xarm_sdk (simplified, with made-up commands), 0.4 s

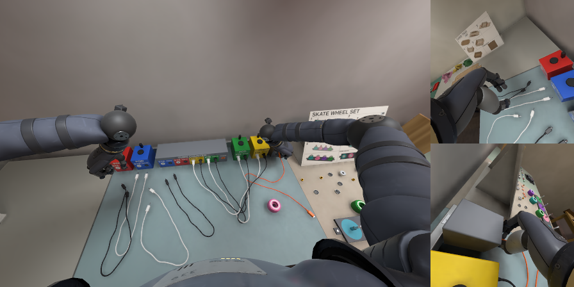R 534 -409 48, 5 -8 -100, -22 -97 7, 5, tips 13 36 124, 25 56 126, 6 57 125, -10 43 56, -22 42 51. L 422 299 244, 5 1 -100, 17 -99 0, 24, tips 15 -27 124, 23 -66 125, 6 -67 125, -10 -40 66, -21 -39 60. Base. Head -7 50. Camera 128 -9 679, 64 -8 -77, -12 -99 0
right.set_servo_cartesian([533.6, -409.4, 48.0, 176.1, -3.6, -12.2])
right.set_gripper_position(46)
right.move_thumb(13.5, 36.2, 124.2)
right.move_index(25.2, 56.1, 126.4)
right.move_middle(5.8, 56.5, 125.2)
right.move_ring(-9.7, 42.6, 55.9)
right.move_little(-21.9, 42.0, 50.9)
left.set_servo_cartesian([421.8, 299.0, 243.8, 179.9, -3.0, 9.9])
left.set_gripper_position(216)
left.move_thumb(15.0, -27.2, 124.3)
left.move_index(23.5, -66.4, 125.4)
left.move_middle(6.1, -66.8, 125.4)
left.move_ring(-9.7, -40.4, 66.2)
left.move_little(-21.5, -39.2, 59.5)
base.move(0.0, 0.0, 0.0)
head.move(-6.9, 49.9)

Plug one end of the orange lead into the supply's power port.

right.set_servo_cartesian([536.1, -410.3, 48.9, 175.9, -3.5, -12.3])
right.set_gripper_position(0)
right.move_thumb(16.6, 46.9, 120.3)
right.move_index(23.1, 49.9, 123.4)
right.move_middle(5.8, 51.3, 123.2)
right.move_ring(-9.7, 41.6, 57.9)
right.move_little(-21.3, 41.1, 51.2)
left.set_servo_cartesian([421.0, 298.5, 243.9, 179.9, -3.1, 9.9])
left.set_gripper_position(217)
left.move_thumb(15.1, -27.0, 124.4)
left.move_index(23.9, -66.5, 125.4)
left.move_middle(6.3, -66.6, 125.4)
left.move_ring(-10.2, -40.4, 66.2)
left.move_little(-21.1, -38.5, 59.6)
base.move(-0.3, 0.0, -0.1)
